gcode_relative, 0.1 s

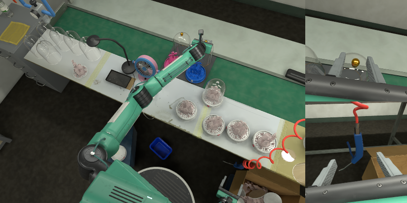R 441 -282 594, 95 10 -30, 16 -97 16, 88. L 960 306 941, 82 18 -54, 22 -98 1, 46. Base. Camera 204 -63 2012, 23 32 -92, 63 -77 -11

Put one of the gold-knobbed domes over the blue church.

T2 G91 G1 X0.0 Y0.0 Z0.0 A0.0 B0.0 C0.0 S11.7
